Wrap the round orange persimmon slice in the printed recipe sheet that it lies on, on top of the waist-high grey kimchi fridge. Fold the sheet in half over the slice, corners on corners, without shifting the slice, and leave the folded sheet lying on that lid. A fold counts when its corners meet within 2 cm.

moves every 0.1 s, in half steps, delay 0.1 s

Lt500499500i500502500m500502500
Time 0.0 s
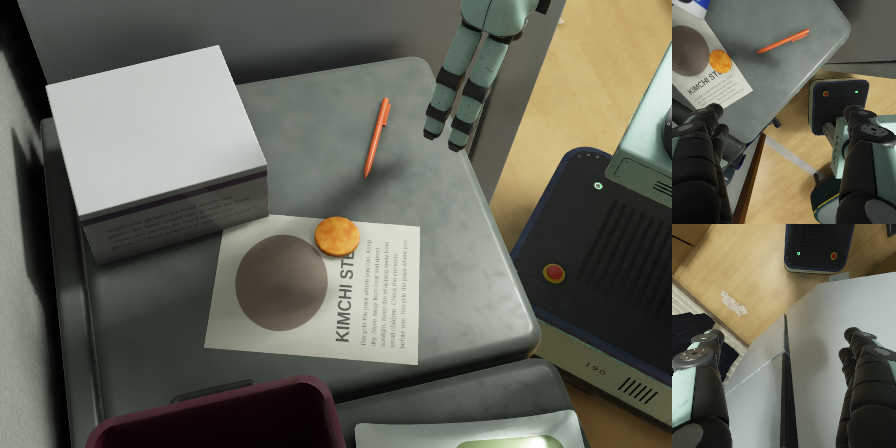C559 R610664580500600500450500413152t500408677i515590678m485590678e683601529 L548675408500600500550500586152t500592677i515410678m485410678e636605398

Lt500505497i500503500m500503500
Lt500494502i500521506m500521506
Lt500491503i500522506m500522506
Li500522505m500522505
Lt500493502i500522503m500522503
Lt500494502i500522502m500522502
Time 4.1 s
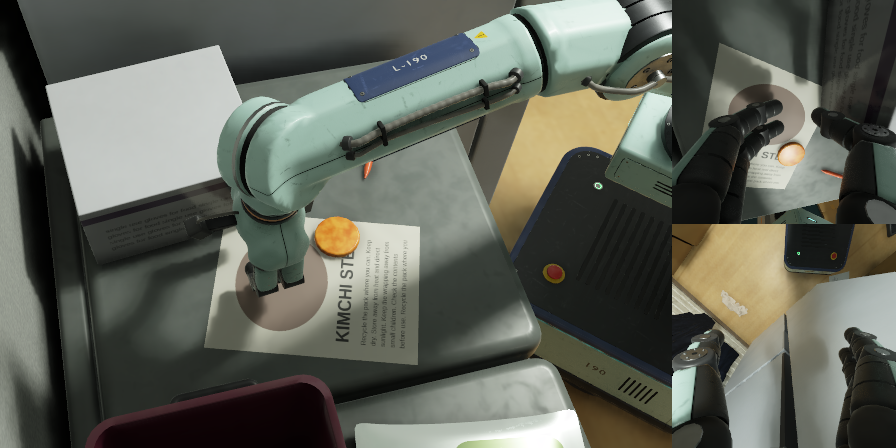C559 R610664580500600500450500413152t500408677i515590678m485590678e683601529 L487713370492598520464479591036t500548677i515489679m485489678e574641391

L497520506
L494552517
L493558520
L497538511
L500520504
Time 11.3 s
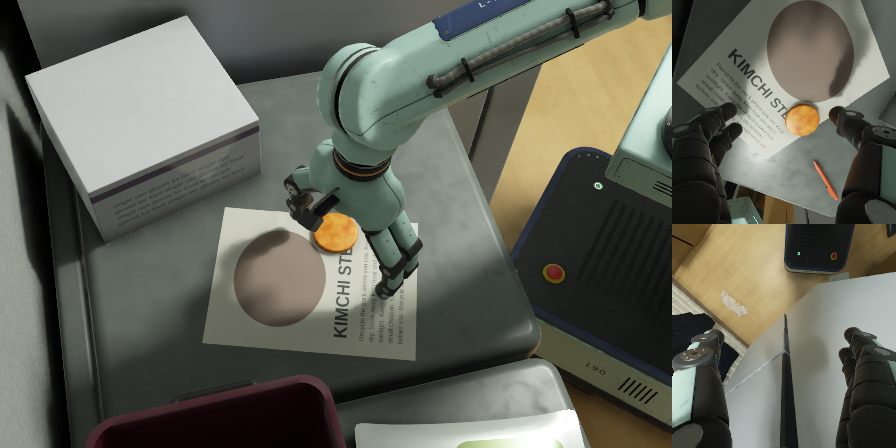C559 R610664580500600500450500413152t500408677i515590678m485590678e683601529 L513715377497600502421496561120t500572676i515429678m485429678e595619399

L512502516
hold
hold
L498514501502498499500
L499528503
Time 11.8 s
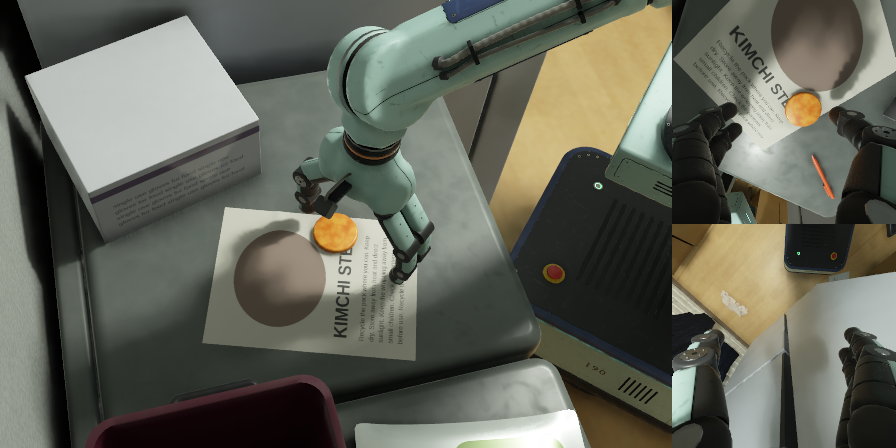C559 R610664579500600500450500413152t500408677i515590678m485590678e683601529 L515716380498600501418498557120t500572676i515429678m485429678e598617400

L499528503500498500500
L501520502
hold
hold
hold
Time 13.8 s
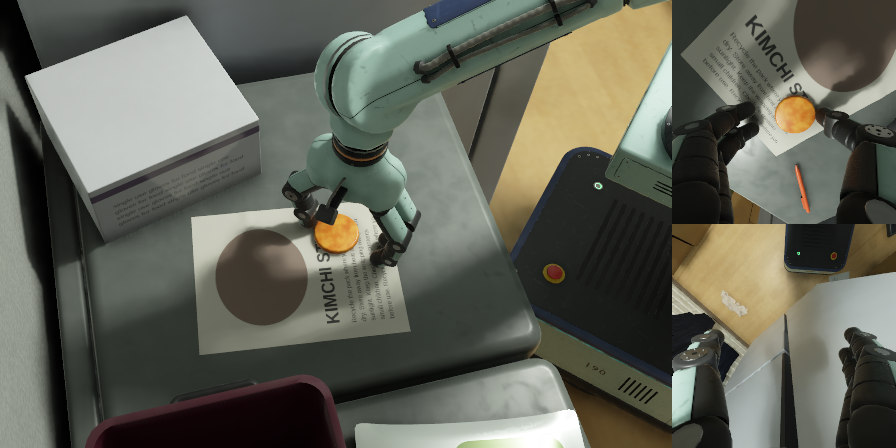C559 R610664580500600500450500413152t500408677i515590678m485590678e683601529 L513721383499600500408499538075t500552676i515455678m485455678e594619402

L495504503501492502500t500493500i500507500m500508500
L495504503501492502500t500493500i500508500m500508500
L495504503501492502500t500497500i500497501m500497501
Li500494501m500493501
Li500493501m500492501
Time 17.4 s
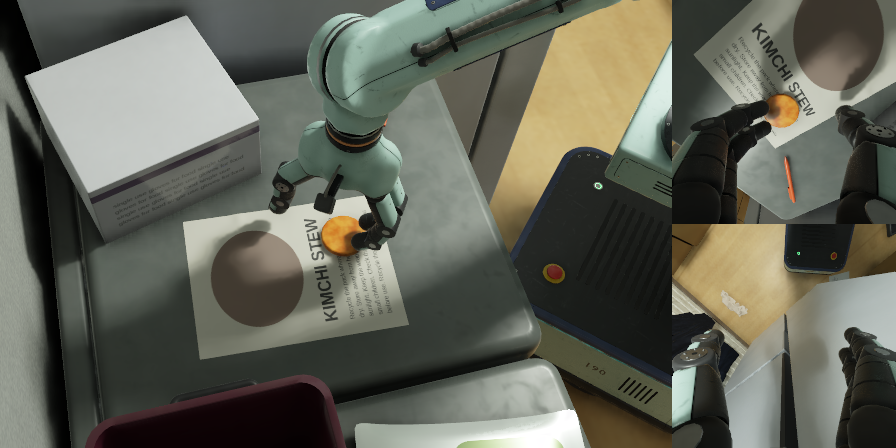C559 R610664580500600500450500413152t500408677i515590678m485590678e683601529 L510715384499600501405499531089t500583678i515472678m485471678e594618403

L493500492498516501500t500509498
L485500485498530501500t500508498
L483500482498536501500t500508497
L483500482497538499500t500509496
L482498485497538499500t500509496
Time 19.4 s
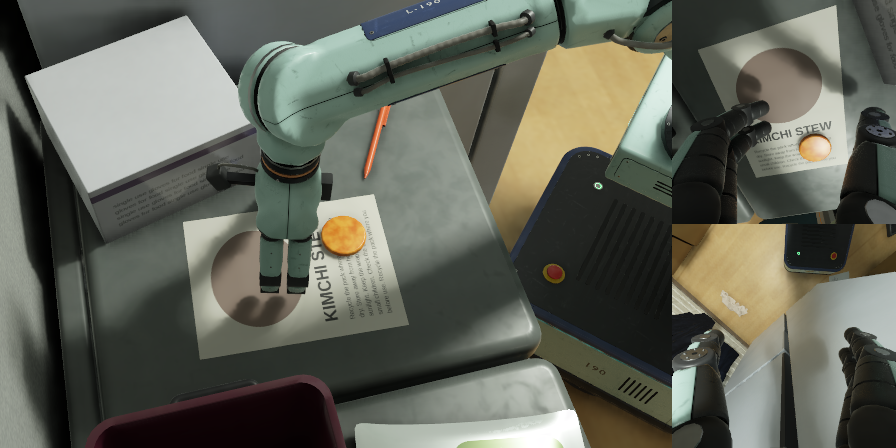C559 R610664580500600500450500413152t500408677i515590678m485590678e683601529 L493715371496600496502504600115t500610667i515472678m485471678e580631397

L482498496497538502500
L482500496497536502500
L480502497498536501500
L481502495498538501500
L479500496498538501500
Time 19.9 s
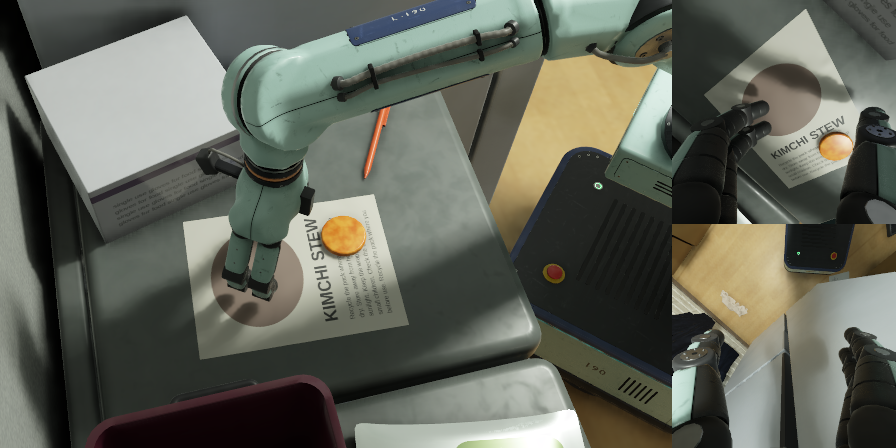C559 R610664580500600500450500413152t500408677i515590678m485590678e683601529 L488715370494600496536506593115t500609667i515472678m485471678e577635396

L480500497497536499500
L478502498497536499500
L479502500498538501500
L479502500498538501500
L479502500497536502500
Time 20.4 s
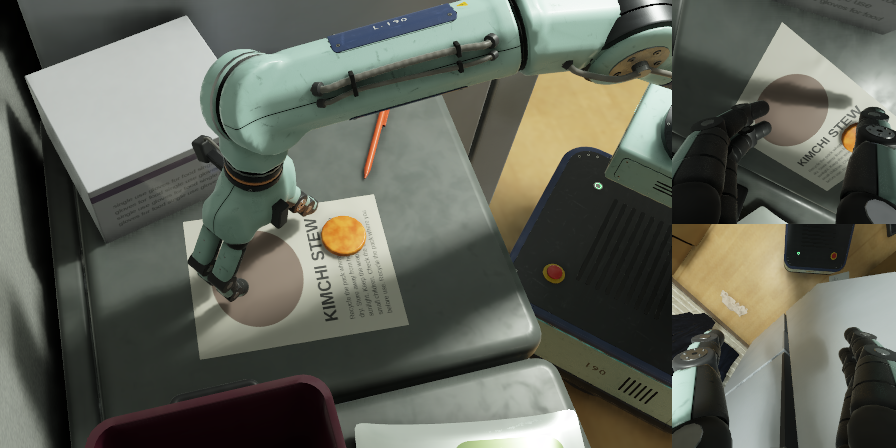C559 R610664580500600500450500413152t500408677i515590678m485590678e683601529 L482716369493600497567508574115t500609668i515472678m485471678e573640395

L478504501497536502500
L478502501498538501500
L478502501497538499500
L478504501497536499500
L477502504498536501500
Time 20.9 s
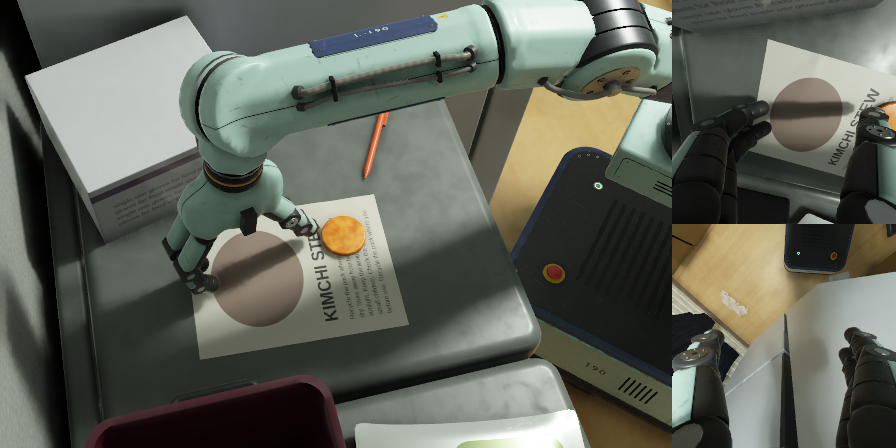C559 R610664580500600500450500413152t500408677i515590678m485590678e683601529 L476716369491600497588509547115t500609668i515472678m485471678e569646395

L480502505498536501500
L484502504498528501500
L489502501498520501500
L496500500
L498498501
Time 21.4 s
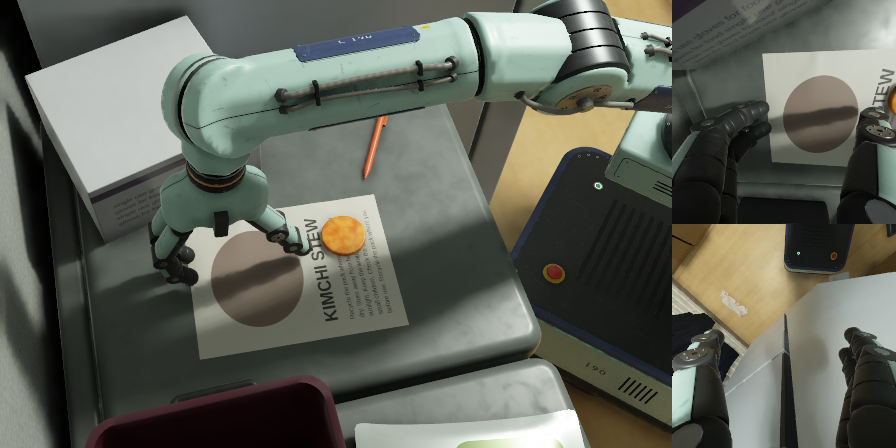C559 R610664580500600500450500413152t500408677i515590678m485590678e683601529 L472717370490599498597510522115t500609668i515472678m485471678e564653395

L498498501500500500500
L500500500t500501500
hold
hold
L502512503500502500500t500499500
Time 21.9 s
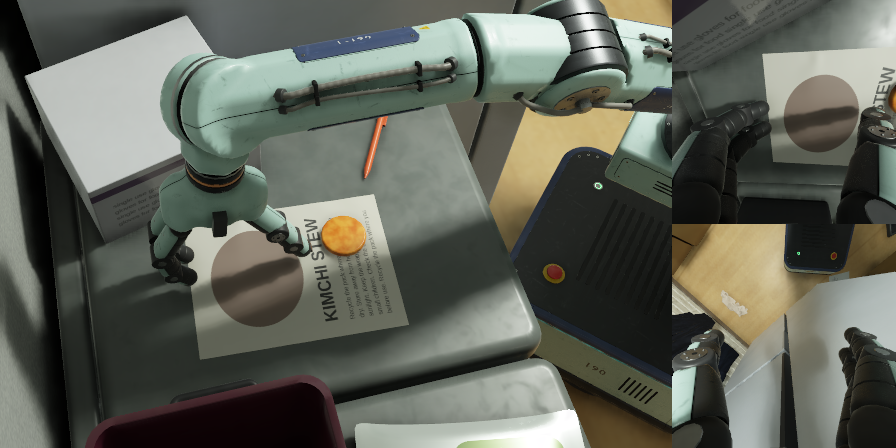C559 R610664580500600500450500413152t500408677i515590678m485590678e683601529 L472717370490599498597510522116t500610667i515472678m485471678e564653395

L503524505500504500500t500501500
L503524505
L501516502
L500508500t500499501
Lt500499501
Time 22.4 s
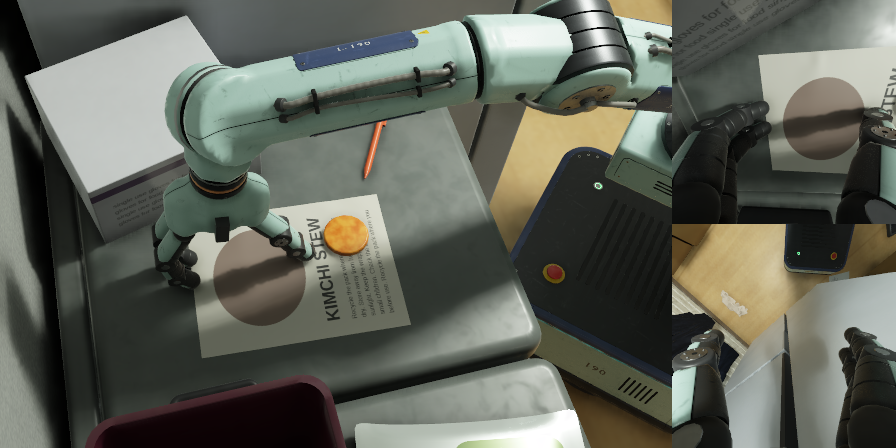C559 R610664580500600500450500413152t500408677i515590678m485590678e683601529 L472721371491600498597510520118t500612666i515472678m485471678e565652395

hold
Lt500497502
Li500511500m500510500
Lt500498501i500516497m500516497
Lt500499501i500513497m500513497
Li500508497m500508497
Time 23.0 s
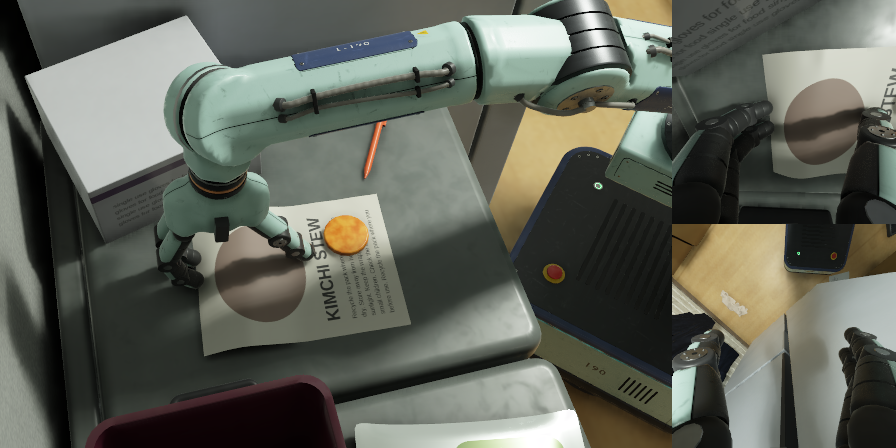C559 R610664580500600500450500413152t500408677i515590678m485590678e683601529 L472721371491600498597509520106t500611666i515483677m485482677e564653395

hold
hold
Lt500498502m500501500
hold
hold
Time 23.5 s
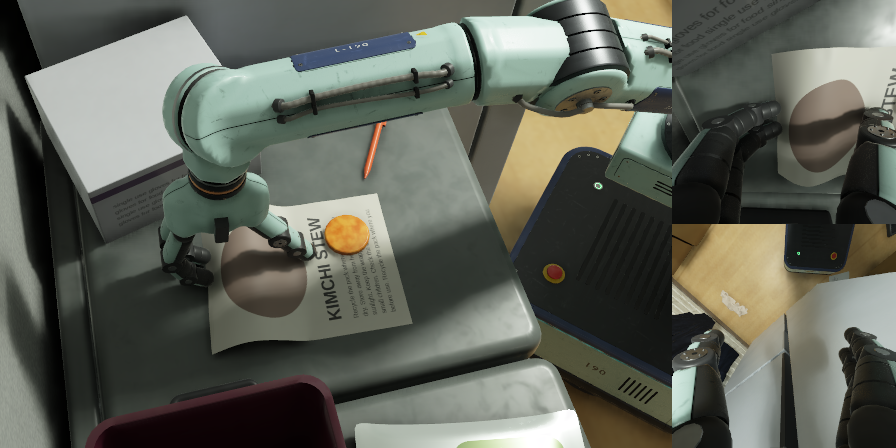C559 R610664580500600500450500413152t500408677i515590678m485590678e683601529 L472721371491600498597509521102t500612666i515487675m485487675e564653395

Lt500497502
Lt500498501
Lt500499501
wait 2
Lt500497502i500512497m500512497
Li500511497m500511497
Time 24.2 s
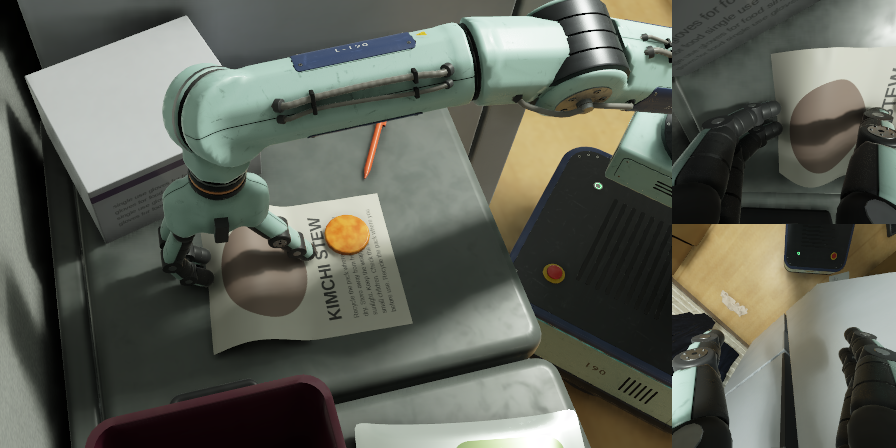C559 R610664580500600500450500413152t500408677i515590678m485590678e683601529 L472721371491600498597509521099t500612666i515490674m485490675e564653395

hold
Lt500499501
hold
Lt500498501
Lt500497502
Lt500496503
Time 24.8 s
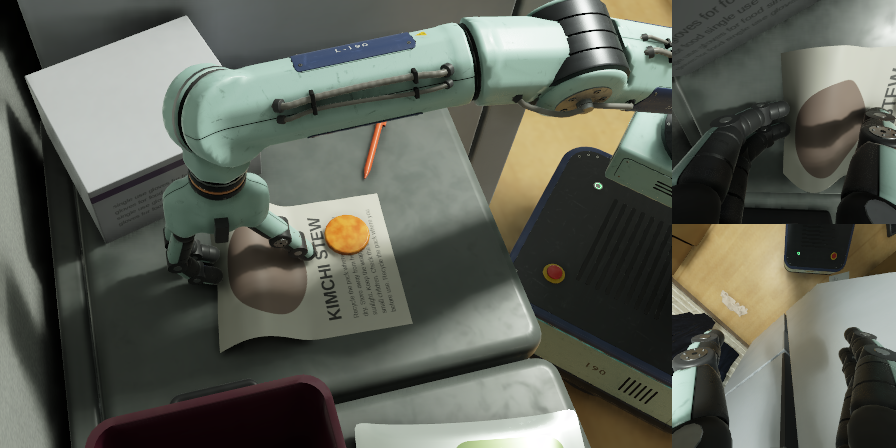C559 R610664580500600500450500413152t500408677i515590678m485590678e683601529 L472721371491600498597509521092t500613665i515498672m485498672e564653395

Lt500495503
Lt500496503
hold
Lt500496503
Lt500497502i500508494
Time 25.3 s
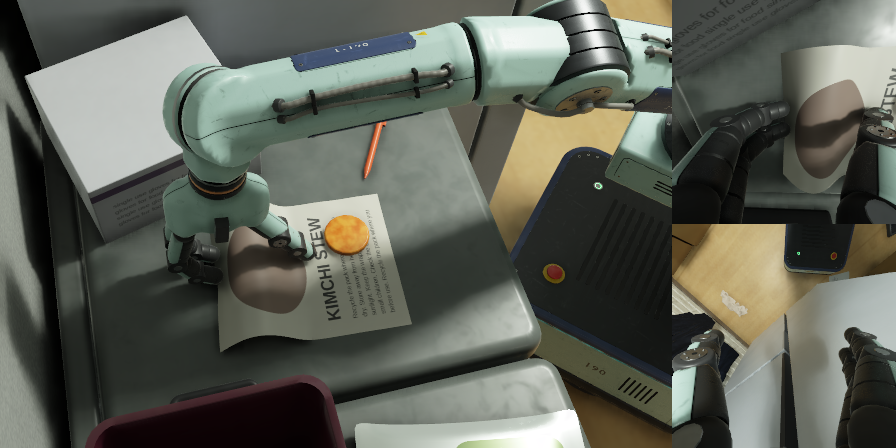C559 R610664580500600500450500413152t500408677i515590678m485590678e683601529 L472721371491600498597509521091t500612666i515498672m485498672e564653395

Li500516490
Li500517489
Li500516488
Li500511490
Lt500496502i500507491
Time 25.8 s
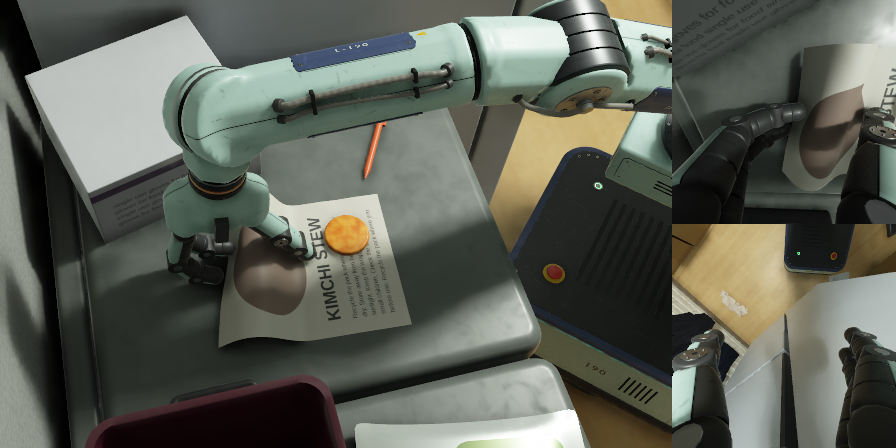C559 R610664580500600500450500413152t500408677i515590678m485590678e683601529 L472721371492600498597509521081t500612666i515518658m485498672e564653395

Li500504493
Lt500495503i500503494
Lt500492505i500502494
Lt500486509i500502494
Lt500482511i500501494
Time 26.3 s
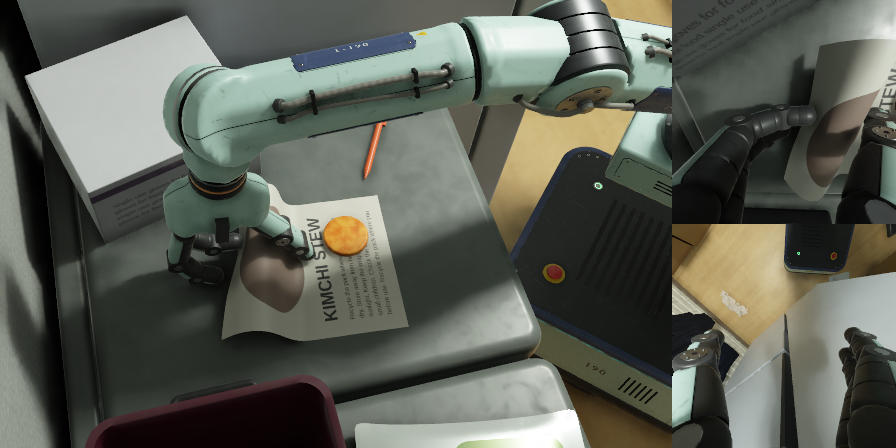C559 R610664580500600500450500413152t500408677i515590678m485590678e683601529 L472721371492600498597509521076t500610667i515525647m485498672e564653395

Lt500481511i500501494
Lt500483509i500501494
Lt500490505i500501494
Lt500498501i500501494
Lt500505497i500500494
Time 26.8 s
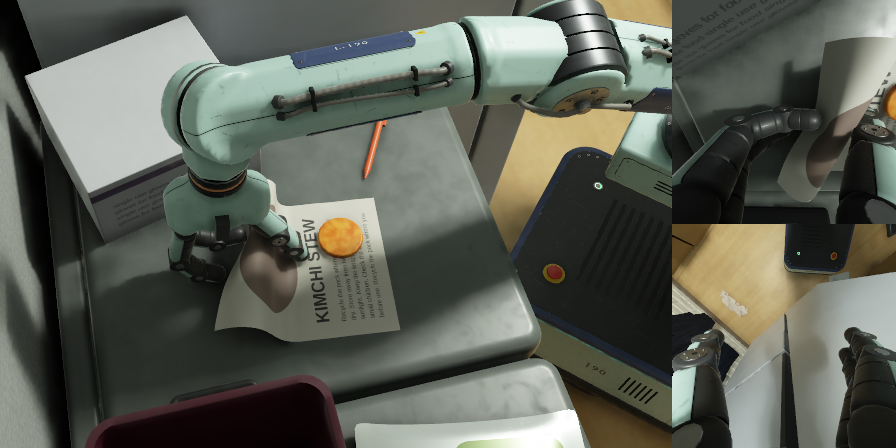C559 R611664580500600500450500413152t500408677i515590678m485590678e683601529 L473720371493600499598507521067t500601672i515526637m485498672e564654395

Lt500509494i500500494
Lt500512491i500500494
Lt500510492i500500494
Lt500500499i500500494
Lt500493505i500499494
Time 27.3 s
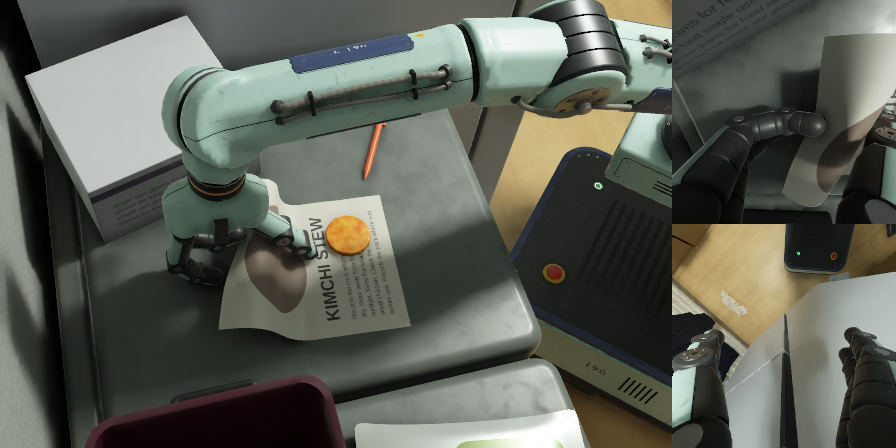C559 R610664580500600500450500413152t500408677i515590678m485590678e683601529 L472722371491600498597509521080t500615662i515526626m485498672e564653395

Lt500492506i500499494
Lt500490507i500499495
Lt500484510
Lt500480511
Lt500479511
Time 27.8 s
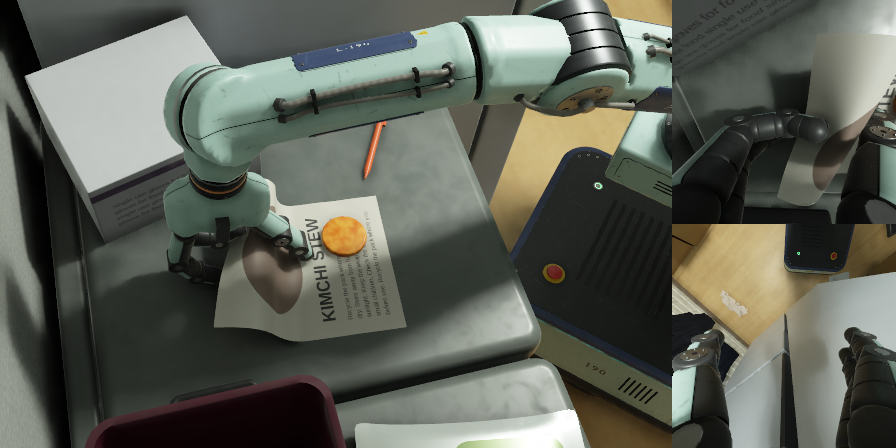C559 R611664580500600500450500413152t500408677i515590678m485590678e683601529 L473721371492600498597509521073t500607669i515525619m485498672e564653395

Lt500481509
Lt500485507
Lt500490504
Lt500495502
L486504496t500499500
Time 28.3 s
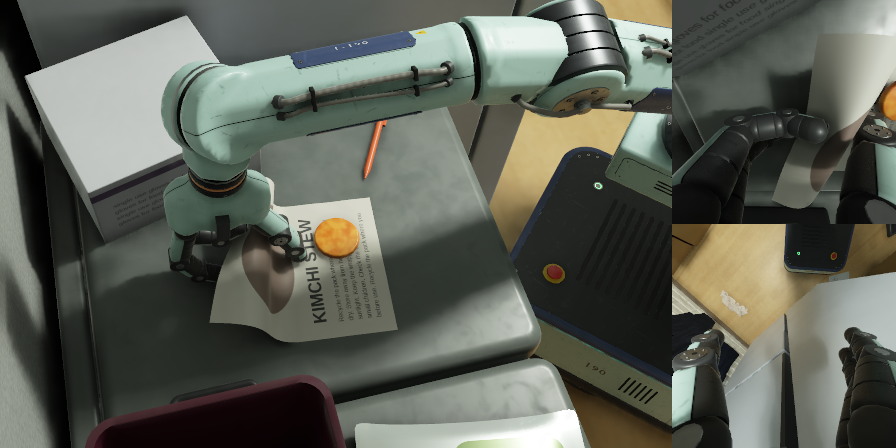C559 R611664580500600500450500413152t500408677i515590678m485590678e683601529 L473720371493600499598507521064t500598673i515525619m485498672e564654395

L478490494t500500499
L483474494t500501499
L499462498t500505497
L521456504t500507497
L540458510
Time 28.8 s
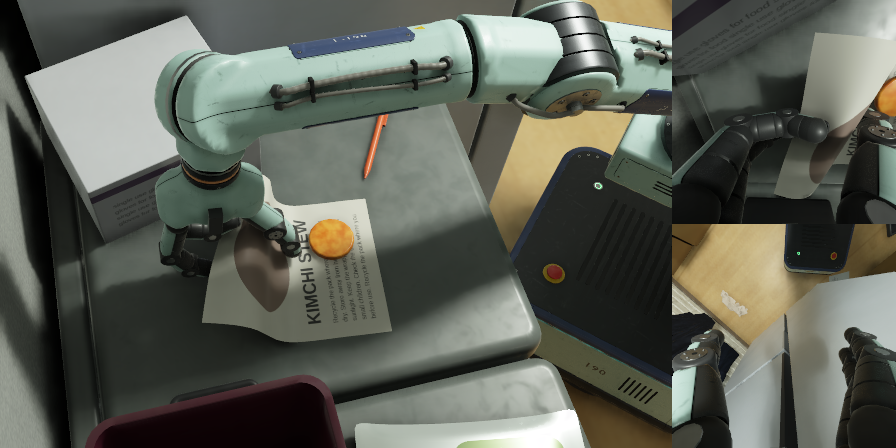C559 R610664580500600500450500413152t500408677i515590678m485590678e683601529 L472715371491600498597510521067t500602671i515525619m485498672e563655396

L554460511501500497500t500503499
L562464513502502487500t500501499
L565474514504502479500
L568488515505502472500
L570506514505504468500
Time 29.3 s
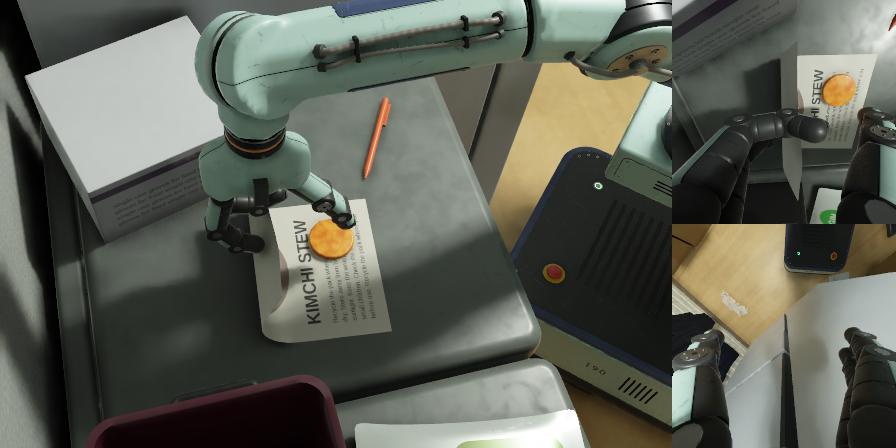C559 R610664580500600500450500413152t500408677i515590678m485590678e683601529 L489706375502600500598498519072t500606669i515525619m485498672e573639396

L567526513506504467500
L556548510506502469500
L541566507505502472500
L525558504503502480500e479534491
L511532503501500490500e489520492
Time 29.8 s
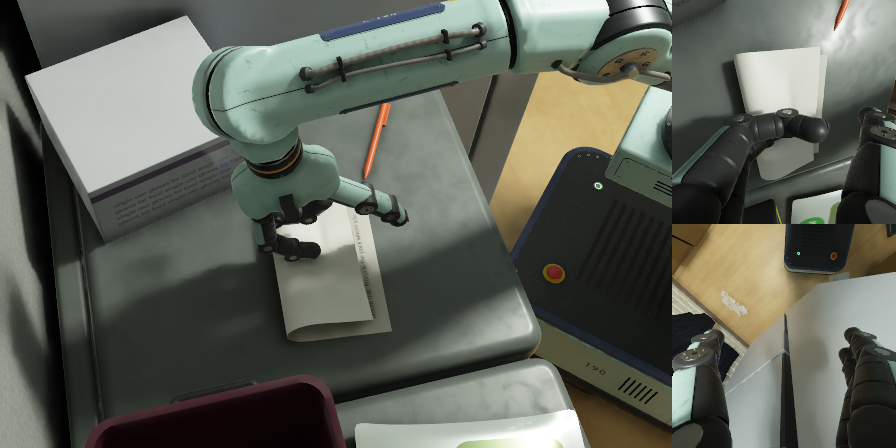C559 R610664580500600500450500413152t500408677i515590678m485590678e683601529 L502716377525597504595475516072t500606668i515525619m485498672e571642396

hold
hold
hold
hold
hold
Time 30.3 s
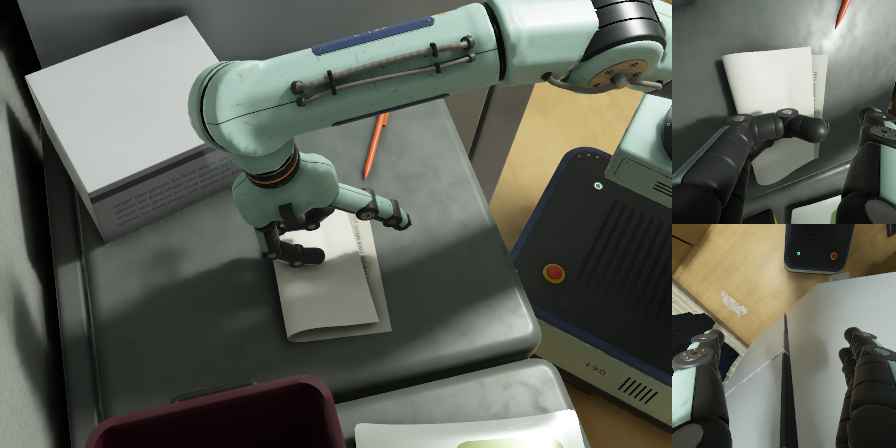C559 R610664580500600500450500413152t500408677i515590678m485590678e683601529 L503719377527596504595472516072t500606668i515525619m485498672e570644395

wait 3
Lm500512492
Lm500517489
Lm500517489
Lm500514489
Lm500509491
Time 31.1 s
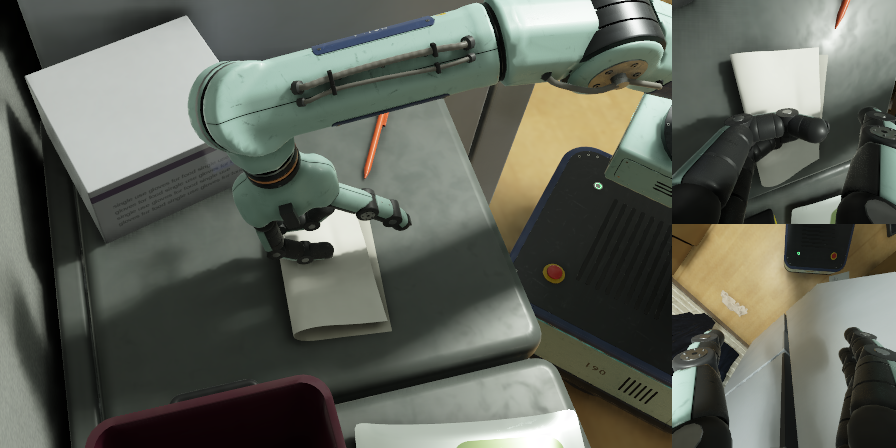C559 R610664580500600500450500413152t500408677i515590678m485590678e683601529 L503718377527596504595472516064t500606668i515525619m485513662e570644395

Lm500506492
Lm500503493
Lm500503494
Lm500502494
Lm500502494
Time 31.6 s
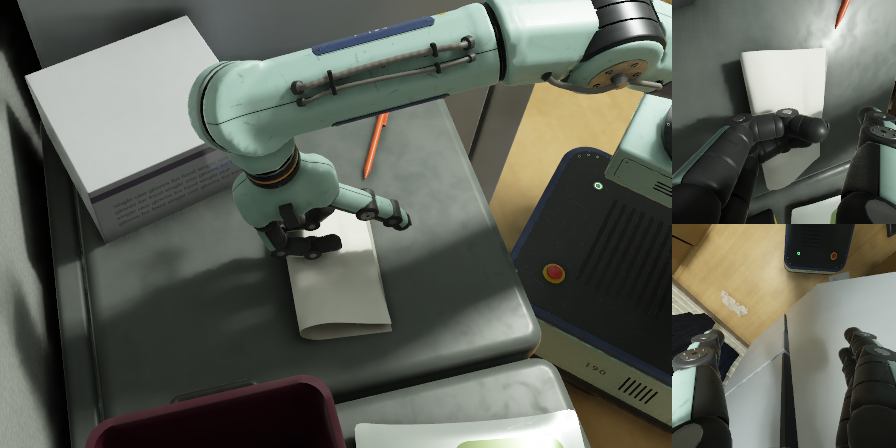C559 R610664580500600500450500413152t500408677i515590678m485590678e683601529 L503718377527596504595472516059t500606668i515525619m485524649e570644395

Lm500501494
Lm500501494
Lm500501494
Lm500501494
L500500500501502497500m500501494
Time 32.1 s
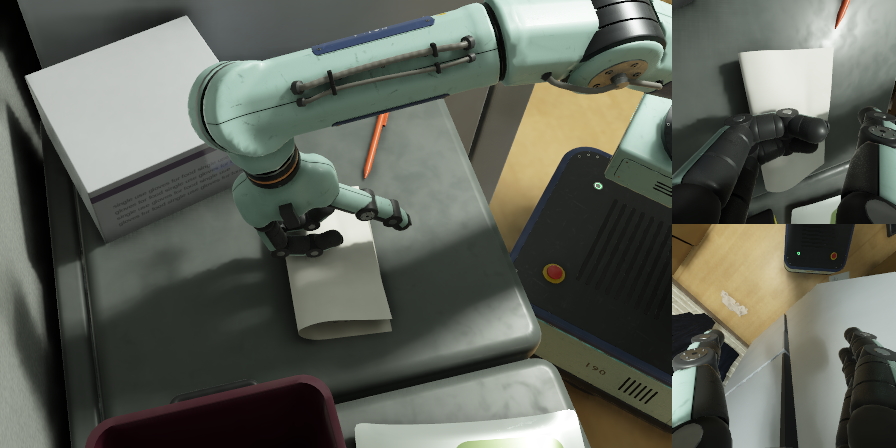C559 R610664580500600500450500413152t500408677i515590678m485590678e683601529 L503718377527596504595472516058t500606668i515525619m485526640e570644395

L502502499501502493500m500500494
L502502499502502495500m500500494
L501502502m500500494
L503502501m500500494
L503504501m500499494
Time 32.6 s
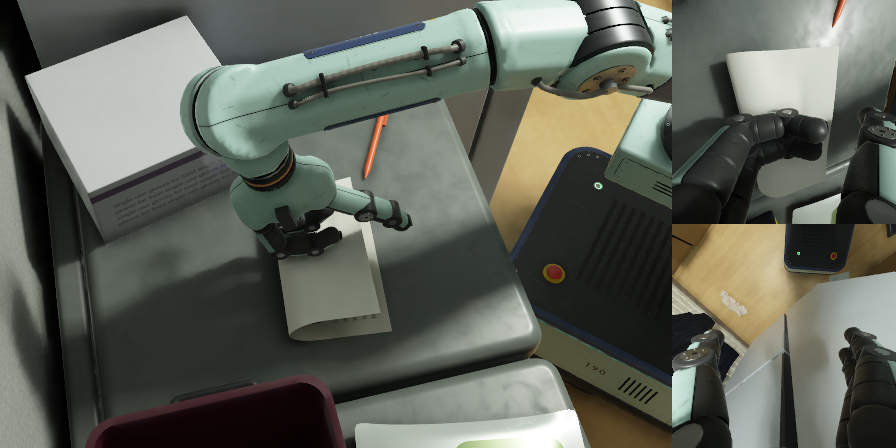C559 R610664579500600500450500413152t500408677i515590678m485590678e683601529 L503719377530595505594469515058t500606668i515525619m485527630e568647396

L509512500m500499494
L517520497m500499494
L520522498
L520520498m500500497
L513514499
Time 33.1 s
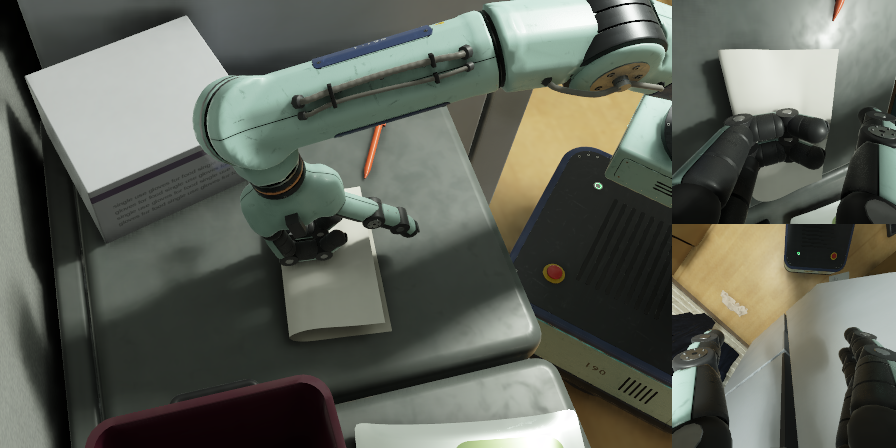C559 R610664580500600500450500413152t500408677i515590678m485590678e683601529 L506723377530595505594469515058t500606668i515525619m485525620e570644395

L506508499
hold
hold
hold
hold
L504506503502498492500
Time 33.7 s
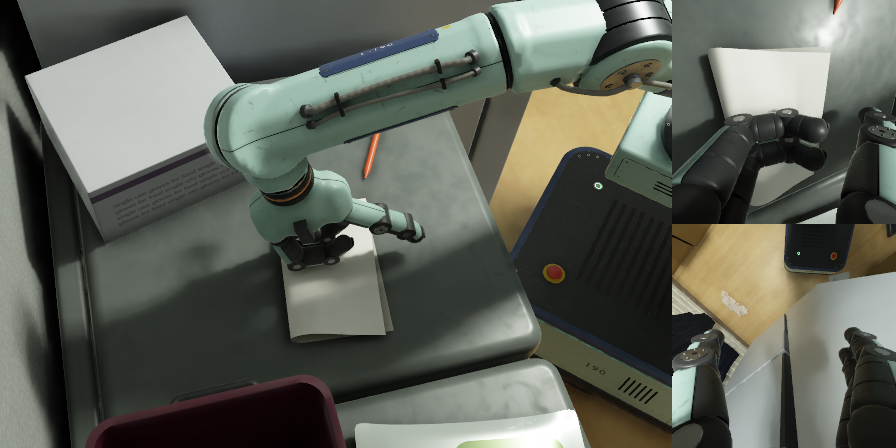C559 R610664580500600500450500413152t500408677i515590678m485590678e683601529 L508725377530595505594469515058t500606668i515525619m485526619e572643394

L507510505503494485500
L508514507503494480500
L510512506502496483500
L506508503500496488500
hold
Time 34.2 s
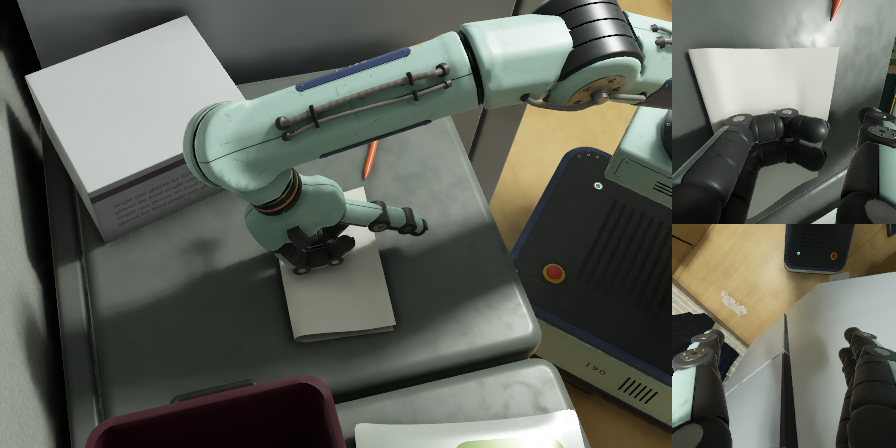C559 R610664580500600500450500413152t500408677i515590678m485590678e683601529 L510727378542590508589457518058t500606668i515525619m485526619e566650395

hold
hold
hold
L500496500
L499472503500504500500
L499450507500508500500
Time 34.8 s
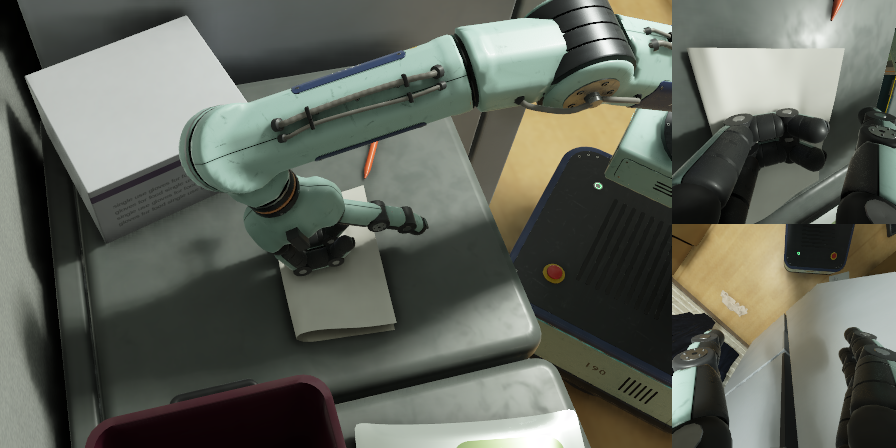C559 R610664580500600500450500413152t500408677i515590678m485590678e683601529 L510727378543590509588456518058t500606668i515525619m485526619e565652395

L494458531500518500500
L489488550500528500500
L490516547502526499500
L493532529500520500500
L498536513500510500500
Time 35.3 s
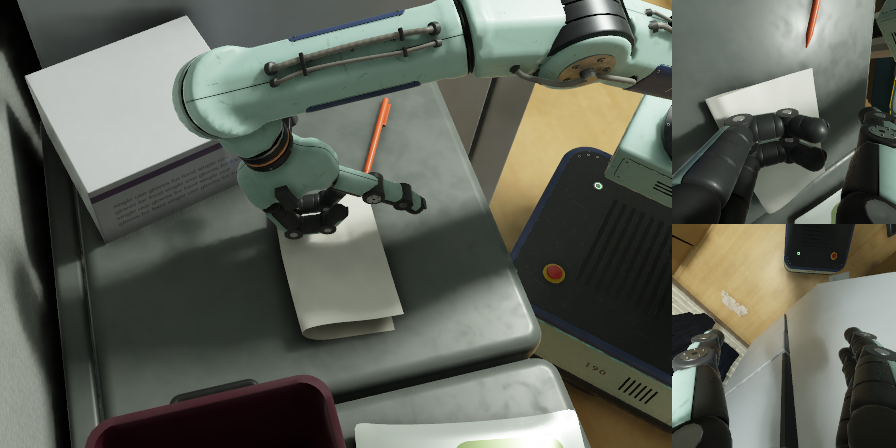C559 R610665580500600500450500413152t500408677i515590678m485590678e683601529 L508722387544590501590456501058t500606668i515525619m485526619e564649402

L500532504500504500500
L499520498
L499502498
L500472500500498500500
L502448495500494500500
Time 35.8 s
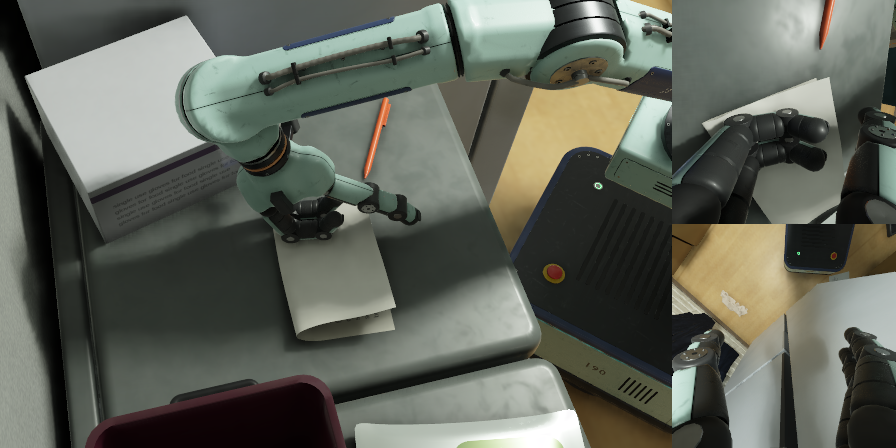C559 R610664579500600500450500413152t500408677i515590678m485590678e683601529 L508728387544590499590456498058t500606668i515525619m485526619e564650402

L507458471500486500500
L511484446500478500500
L514498426500474500500
L513500421502476499500
L515498420500478500500
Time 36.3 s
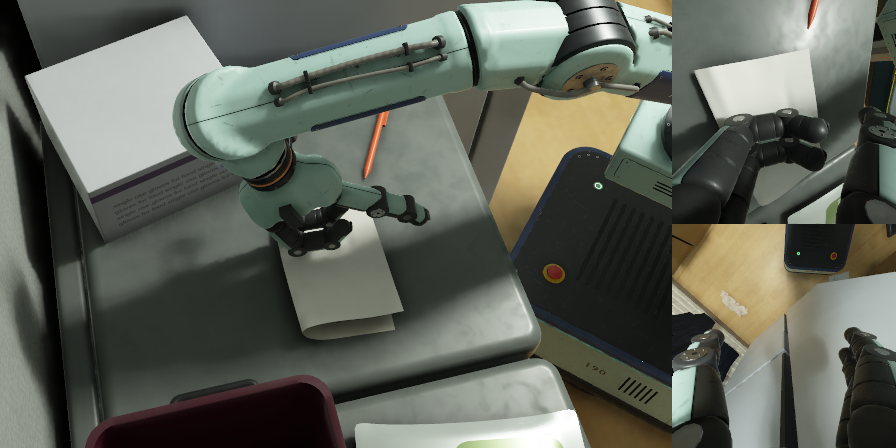C559 R610664579500600500450500413152t500408677i515590678m485590678e683601529 L510720375543590507589456513058t500606668i515525619m485526619e565652395

L514504423500478500500
L511516446500480500500
L506532469500484500500
L501536490500490500500
L501530497
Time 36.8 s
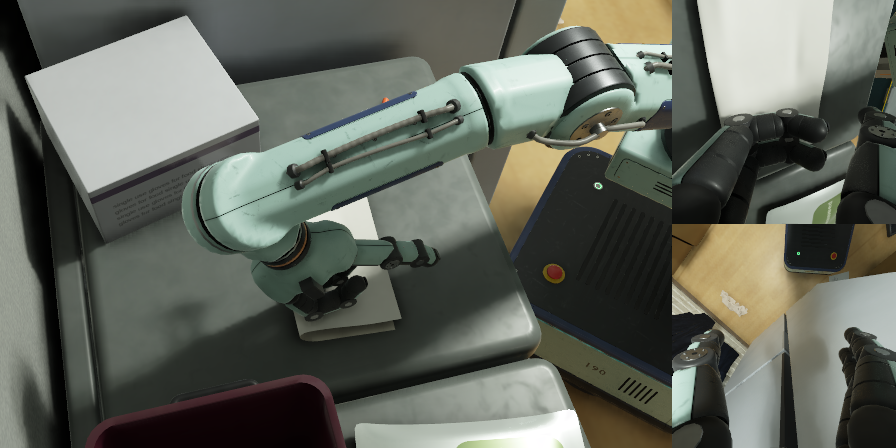C559 R610664579500600500450500413152t500408677i515590678m485590678e683601529 L513724362542590514585456528058t500606668i515525619m485526619e565658388

L500518500
hold
L498502501
hold
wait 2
L500478500
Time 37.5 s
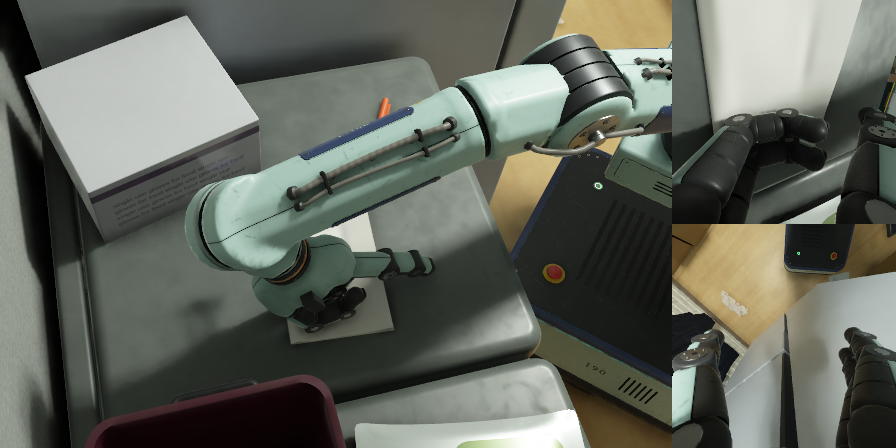C559 R610664580500600500450500413152t500408677i515590678m485590678e683601529 L513728361541590515585456529058t500606668i515525619m485526619e565659387

L500456500
L500448500
L501454502
L501472502
L502486499499500498500
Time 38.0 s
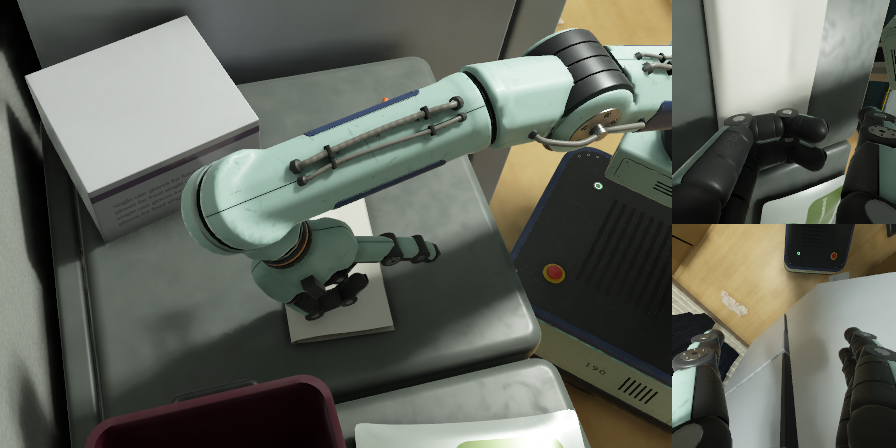C559 R610664580500600500450500413152t500408677i515590678m485590678e683601529 L512718361541590515585457529058t500606668i515525619m485526619e565658388

hold
hold
hold
hold
L499482510500506509500t500482508i500456552m500455552
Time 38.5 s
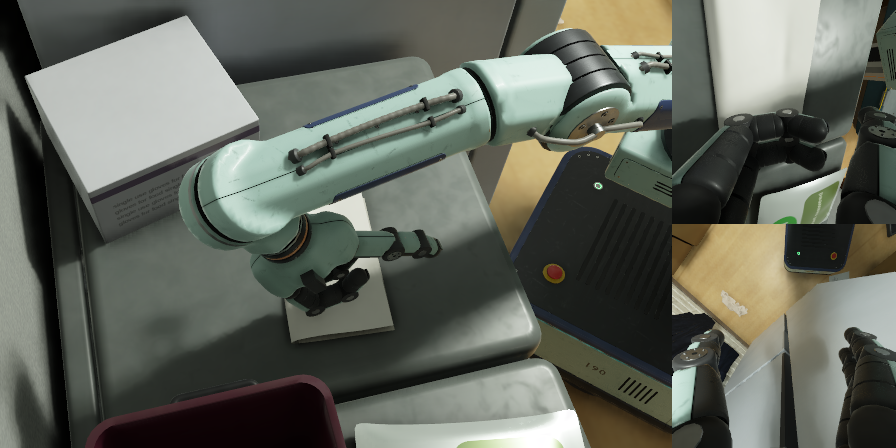C559 R610664580500600500450500413152t500408677i515590678m485590678e683601529 L513717361541590514585456529058t500606668i515525619m485526619e564658389

L497464520499514519500t500479508i500436559m500436559
L498454529499516526500t500480505i500441543
L494460538500518528500t500486502
L491468546499520531500t500490500e572412506
L493476552499520531500t500492500e575418506
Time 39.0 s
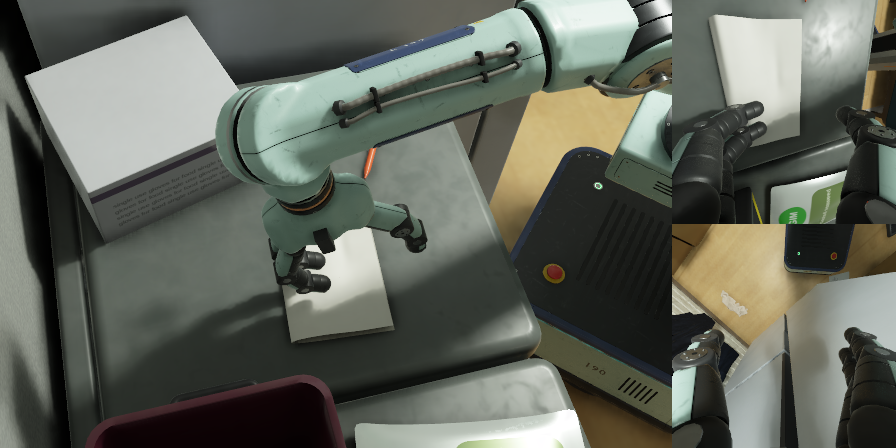C559 R610665579500600500450500413152t500408677i515590678m485590678e683601529 L511708369523597508596476516093t500579677i515463678m485463678e579635391

L494482558499520531500t500493499
L493490561499520531500t500492499
L491502567500518528500t500491500
L491514574500512521500t500490500
L491524569501508513500t500489500
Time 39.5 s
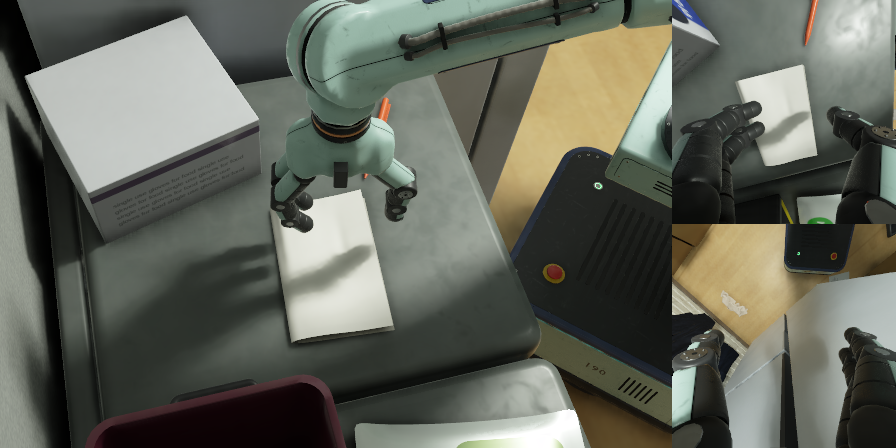C559 R611664580500600500450500413152t500408677i515590678m485590678e683601529 L508707384501600505600499501082t500567676i515462678m485462678e593622394

L491526553t500489500
L494520531t500489500
L498514517t500489500
L499506507t500489500
Lt500489500
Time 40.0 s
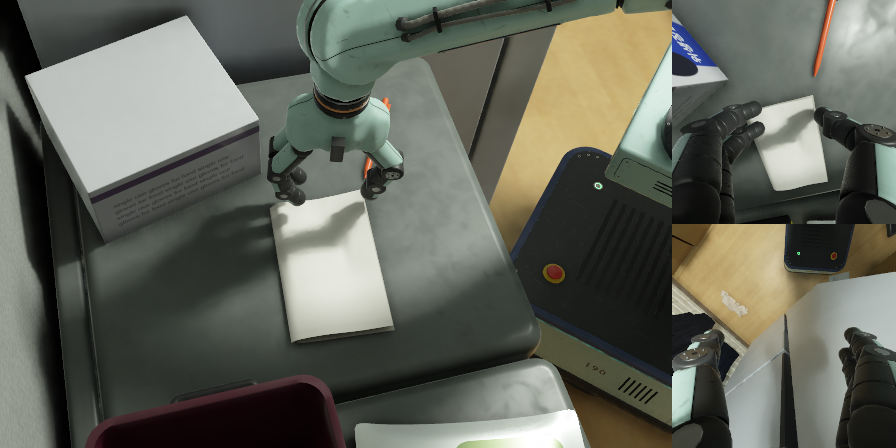C559 R610664580500600500450500413152t500408677i515590678m485590678e683601529 L506712395497600505600503498065t500549676i515462678m485462678e594620396

L500500500t500495500i500504500m500504500
Lt500499500i500499500m500499500
Lt500498500i500499500m500499500
L499512503
L495540507499500498500
L493552508
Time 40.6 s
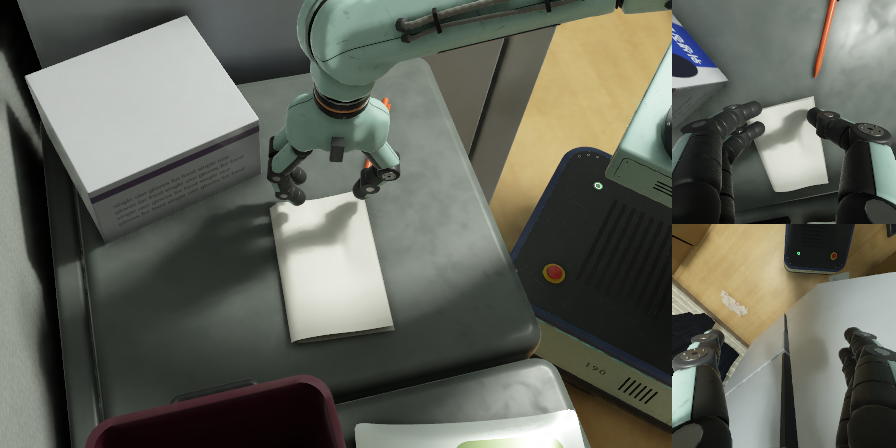C559 R610664580500600500450500413152t500408677i515590678m485590678e683601529 L506713395497600505600503498057t500541676i515462678m485462678e594620396

L496540505
L500516500
L502506499500500500500
hold
hold
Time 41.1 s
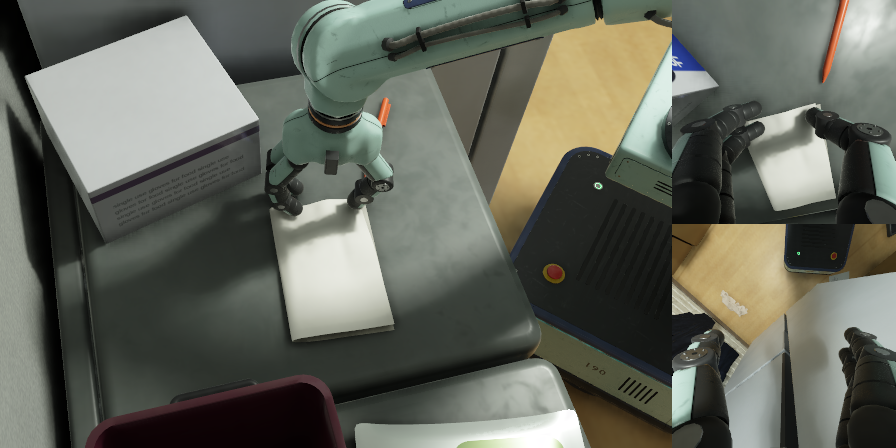C559 R611664580500600500450500413152t500408677i515590678m485590678e683601529 L506720396498600505600502498055t500540676i515462678m485462678e591623396

hold
Lt500498500i500503500m500503500
Lt500496500i500505500m500505500
hold
Lt500496500i500504500m500504500
Lt500496500m500504500
